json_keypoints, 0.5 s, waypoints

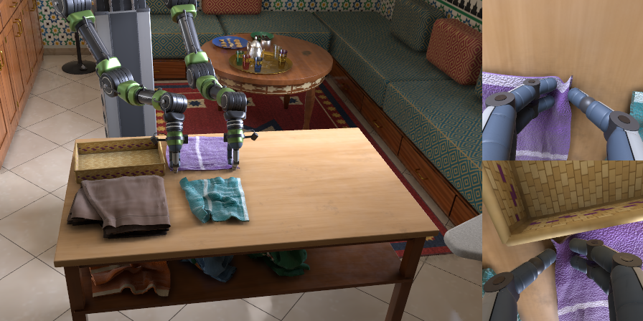R 700 -2 18, -4 1 -100, -97 23 4, 15, tips 0 -16 145, 12 16 146, -12 16 146. L 747 210 18, -3 1 -100, 97 -22 -4, 13, tips 0 15 146, 12 -15 146, -12 -16 146. Base. Camera 2268 -431 1036, -78 34 -52, 37 93 5
{"right": {"points": [704.6, -2.8, 137.5, 716.8, -5.8, 16.8, 682.5, 2.3, 18.3], "thumb": [0.0, -16.4, 145.4], "index": [11.5, 16.1, 145.7], "middle": [-11.5, 15.9, 145.8]}, "left": {"points": [751.4, 208.1, 137.7, 763.5, 206.0, 17.2, 731.0, 213.5, 18.4], "thumb": [0.0, 14.8, 145.7], "index": [11.5, -15.1, 146.3], "middle": [-11.5, -16.2, 145.9]}, "base": [0.0, 0.0, 0.000]}

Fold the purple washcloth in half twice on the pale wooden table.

{"right": {"points": [699.4, -1.6, 133.2, 704.3, -3.1, 12.9, 684.0, 1.6, 13.8], "thumb": [0.0, -7.8, 145.6], "index": [11.5, 8.9, 147.0], "middle": [-11.5, 8.7, 147.1]}, "left": {"points": [745.5, 209.6, 133.8, 750.9, 208.9, 13.5, 731.4, 213.4, 14.3], "thumb": [0.0, 5.1, 145.0], "index": [11.5, -7.9, 146.5], "middle": [-11.5, -8.8, 146.2]}, "base": [0.0, 0.1, 0.000]}
